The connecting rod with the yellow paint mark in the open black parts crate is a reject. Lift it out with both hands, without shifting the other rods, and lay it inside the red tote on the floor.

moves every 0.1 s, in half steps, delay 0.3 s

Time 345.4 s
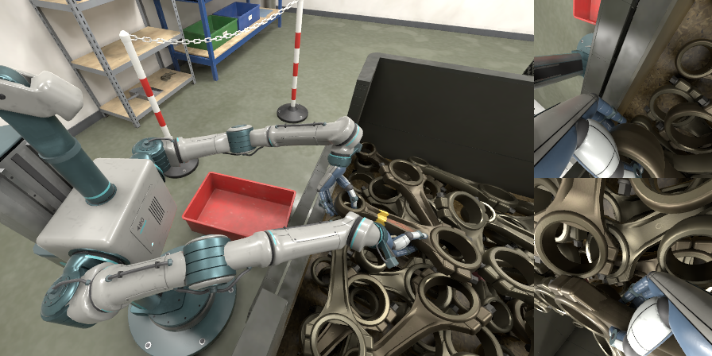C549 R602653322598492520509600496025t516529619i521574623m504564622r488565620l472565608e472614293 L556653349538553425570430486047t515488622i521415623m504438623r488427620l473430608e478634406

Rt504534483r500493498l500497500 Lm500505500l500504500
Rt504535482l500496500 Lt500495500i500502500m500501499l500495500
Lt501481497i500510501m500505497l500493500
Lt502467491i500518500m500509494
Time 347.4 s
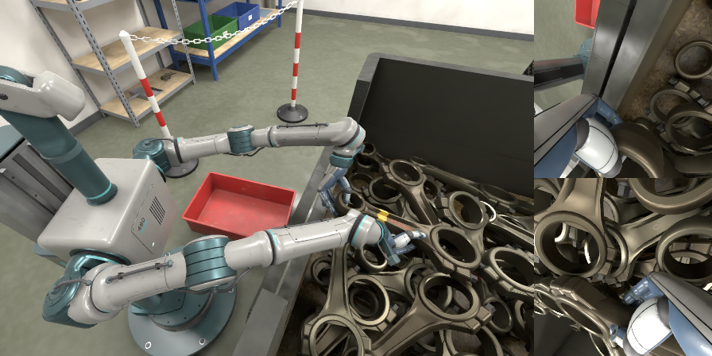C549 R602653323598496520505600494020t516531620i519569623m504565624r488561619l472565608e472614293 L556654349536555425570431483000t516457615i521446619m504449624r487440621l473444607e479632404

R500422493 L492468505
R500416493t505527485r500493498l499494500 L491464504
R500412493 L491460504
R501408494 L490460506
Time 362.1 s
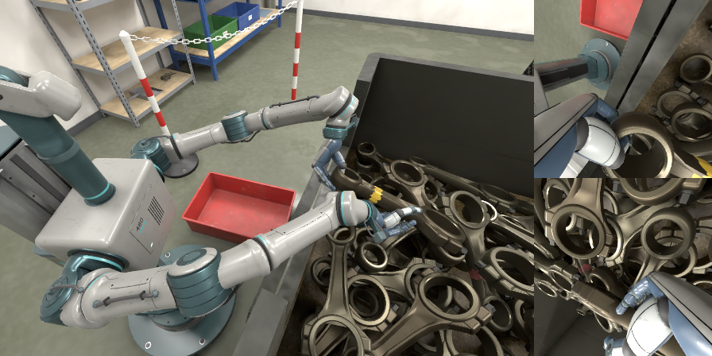C549 R594640331597489521513599493042t515514622i520560619m504583622r488582620l472583606e471608283 L551636358538552424569429486000t524447613i522440621m504451624r487447619l473450606e476625413

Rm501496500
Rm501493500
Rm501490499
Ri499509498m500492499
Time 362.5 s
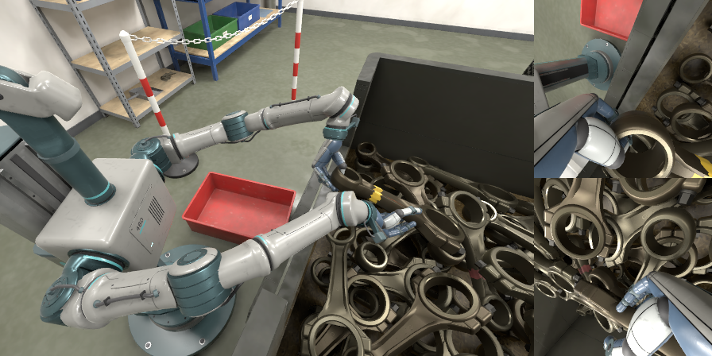C549 R594640331597489521512599493047t515514622i520565620m504586623r488582620l472583606e471608283 L551637358538553424569429486000t524448613i522440621m503447625r487448619l473450606e476625413

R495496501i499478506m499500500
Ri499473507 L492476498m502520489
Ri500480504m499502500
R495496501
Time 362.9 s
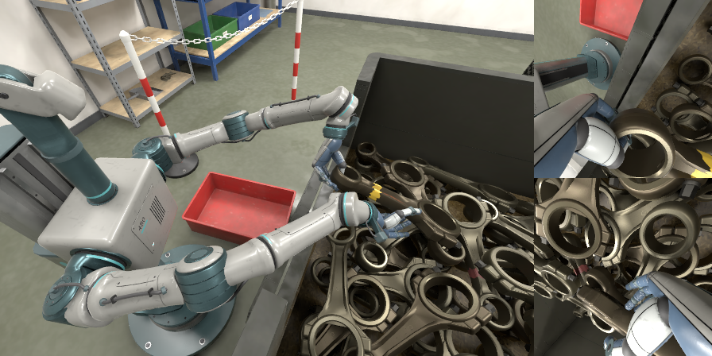C549 R596643332597490521511599493066t515514622i522610616m505579623r487582620l472583606e472611285 L552637359539552424569429487000t523447613i522440621m503446626r488452618l473450606e475625414

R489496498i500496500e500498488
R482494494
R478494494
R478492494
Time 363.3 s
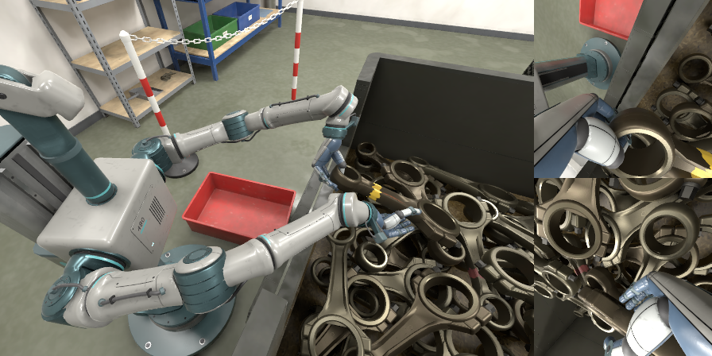C549 R596643332597490521512599493053t515514622i521583623m504581623r487582620l472583606e472610285 L552636358539552424569428487000t523447612i522440621m504446626r488452618l473450606e475625414

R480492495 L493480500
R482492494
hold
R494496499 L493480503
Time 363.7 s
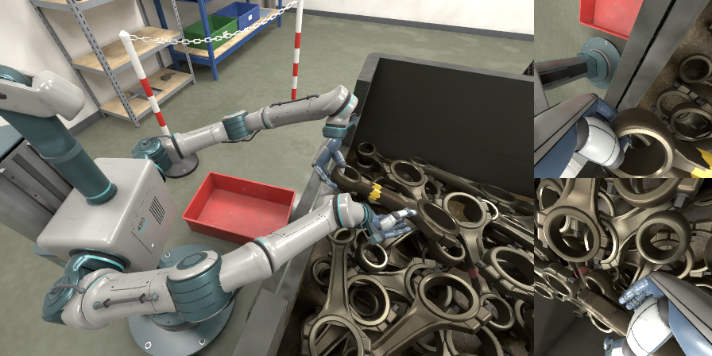C549 R593643331597490521512599493053t515514622i521581623m504581623r487582620l472583606e471607281 L552636358539551424569428487000t523447613i522440621m504446626r488452618l473450606e475625414

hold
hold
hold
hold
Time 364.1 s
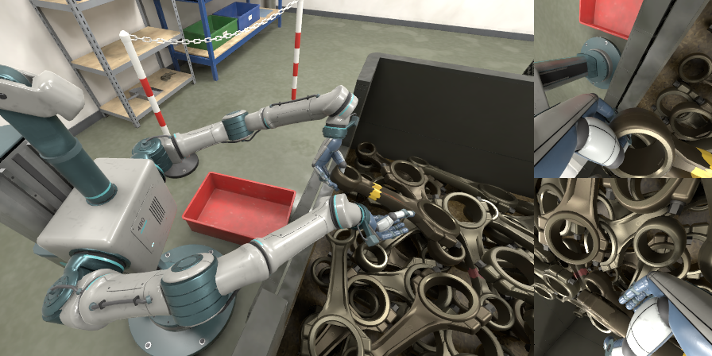C549 R591643330597490521512599493053t515514622i521581623m504581623r487582620l472583606e470605279 L552636358539551424569428487000t523447612i522440621m504446626r488452617l473450606e475625414

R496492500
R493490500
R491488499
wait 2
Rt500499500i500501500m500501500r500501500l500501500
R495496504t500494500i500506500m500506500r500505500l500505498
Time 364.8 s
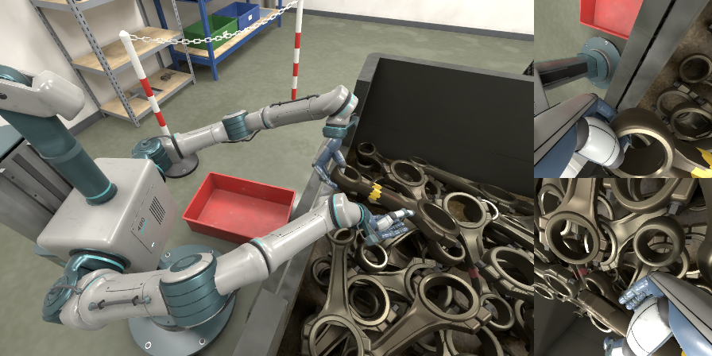C549 R590642330597490521512599493053t515514622i521581623m504581623r487582620l472583606e470604279 L552636358539551424569428487000t523447612i522440621m504446626r488452617l473450606e475625414

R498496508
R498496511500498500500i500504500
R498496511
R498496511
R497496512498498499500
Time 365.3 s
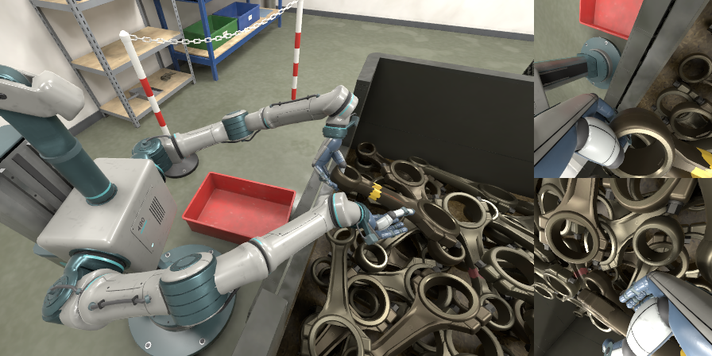C549 R590642331597490521512599493059t515511622i521585623m504585623r487585620l472586605e470605280 L552636358539551424569428487000t523447612i522440621m504446626r488452617l473450606e475625414

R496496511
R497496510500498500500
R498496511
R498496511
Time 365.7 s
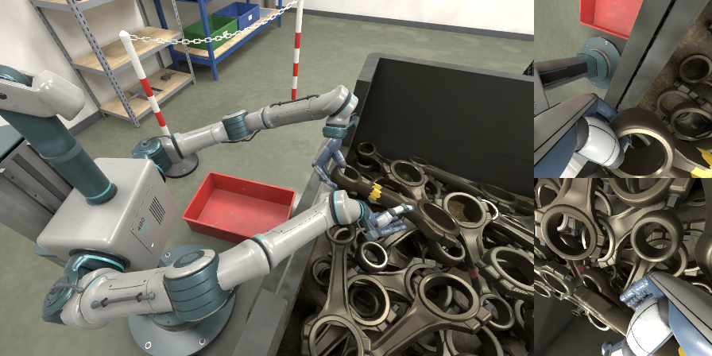C549 R591642333597491523511599493064t515508622i521587623m504587623r487587620l472588605e470606282 L552636358539551424569428487000t523447612i522440621m504446626r488452617l473450606e475625414

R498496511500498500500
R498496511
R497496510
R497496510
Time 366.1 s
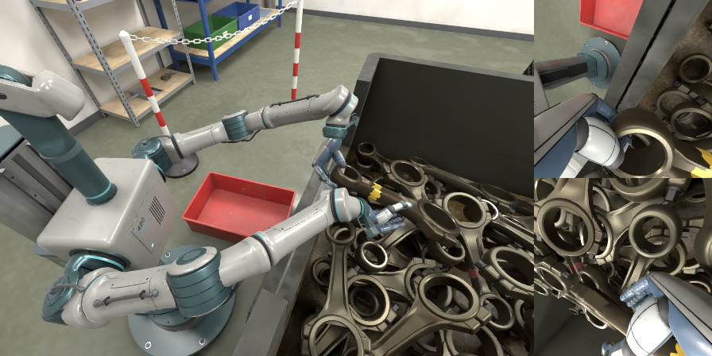C549 R591643336597491524511599493064t515508622i521587623m504587623r487587620l472588605e471607283 L552636358539551424569428487000t523447612i522440621m504446626r488452617l473450606e475625414

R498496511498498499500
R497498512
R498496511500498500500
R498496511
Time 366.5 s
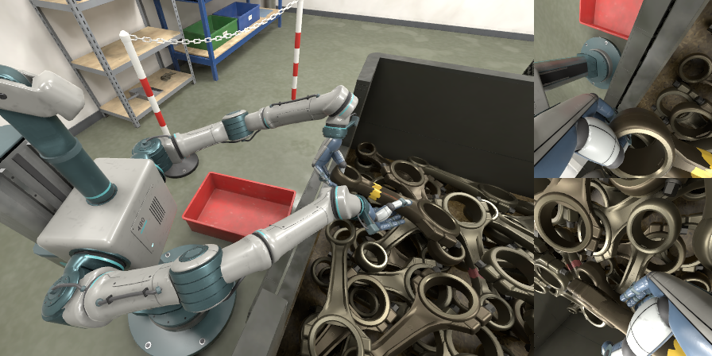C549 R592643338597491525511599493064t515508622i521587623m504587623r487587620l472588605e471608285 L552636358539551424569428487000t523447612i522440621m504446626r488452617l473450606e475625414

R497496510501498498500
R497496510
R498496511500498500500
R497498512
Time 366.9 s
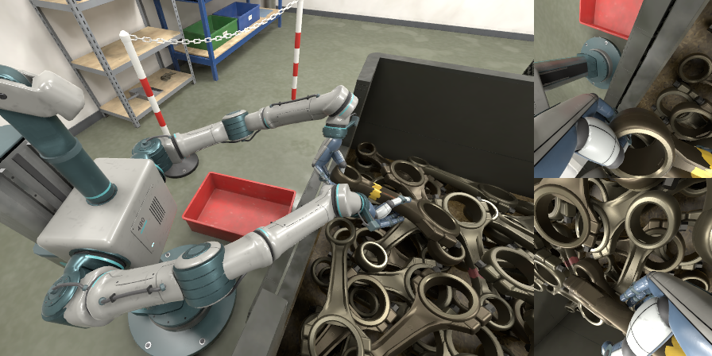C549 R592643341596492526510599493064t515508622i521587623m504587623r487587620l472588605e472610287 L552636358539551424569428487000t523447612i522440621m504446626r488452617l473450606e475625414

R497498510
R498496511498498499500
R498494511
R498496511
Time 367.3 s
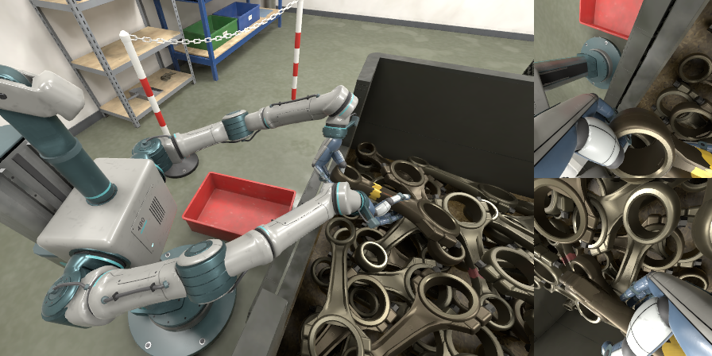C549 R593644343596492527511599493064t515508622i521587623m504587623r487587620l472588605e472611289 L552636358539551424569428487000t523447612i522440621m504446626r488452617l473450606e475625414

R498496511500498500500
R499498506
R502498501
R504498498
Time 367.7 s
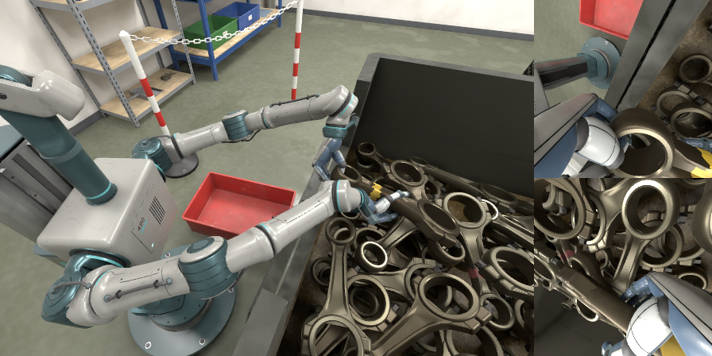C549 R593644345596492528511599493064t515508622i521587623m504587623r487587620l472588605e472613291 L552636358539551424569428487000t523447612i522440621m504446626r488452617l473450606e475625414

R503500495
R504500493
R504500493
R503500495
